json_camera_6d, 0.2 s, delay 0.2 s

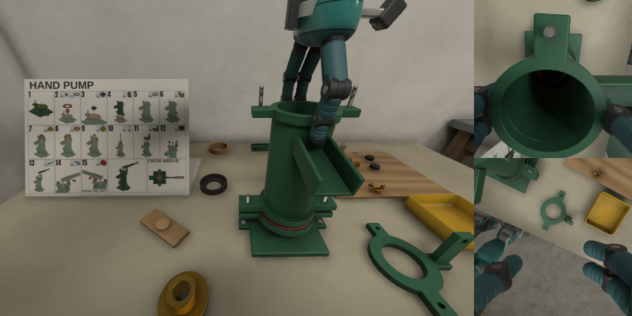R 287 -149 104, -1 86 50, 87 -24 43, 58, tips 0 -38 145, 12 37 147, -12 37 147. L 96 -58 244, 0 86 51, 2 51 -86, 82, tips 0 48 146, 12 -51 147, -12 -51 147. Base. Head 0 30. Camera 309, 0 -86 -50
{"right": {"position": [0.287, -0.149, 0.104], "rotation": [-0.489, -0.443, 0.751, 0.872, -0.242, 0.425], "gripper": 0.058, "thumb": [0.000, -0.038, 0.145], "index": [0.012, 0.037, 0.147], "middle": [-0.012, 0.037, 0.147]}, "left": {"position": [0.096, -0.058, 0.244], "rotation": [1.000, -0.008, 0.016, 0.018, 0.513, -0.858], "gripper": 0.082, "thumb": [0.000, 0.048, 0.146], "index": [0.012, -0.051, 0.147], "middle": [-0.012, -0.051, 0.147]}, "base": [0.000, 0.000, 0.000], "head": [-0.002, 0.525]}

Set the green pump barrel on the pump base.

{"right": {"position": [0.286, -0.149, 0.102], "rotation": [-0.489, -0.444, 0.751, 0.872, -0.243, 0.425], "gripper": 0.058, "thumb": [0.000, -0.039, 0.145], "index": [0.012, 0.037, 0.147], "middle": [-0.012, 0.037, 0.147]}, "left": {"position": [0.096, -0.056, 0.244], "rotation": [1.000, -0.009, 0.015, 0.018, 0.512, -0.859], "gripper": 0.067, "thumb": [0.000, 0.014, 0.139], "index": [0.012, -0.022, 0.145], "middle": [-0.012, -0.022, 0.145]}, "base": [0.000, 0.000, 0.000], "head": [-0.001, 0.525]}
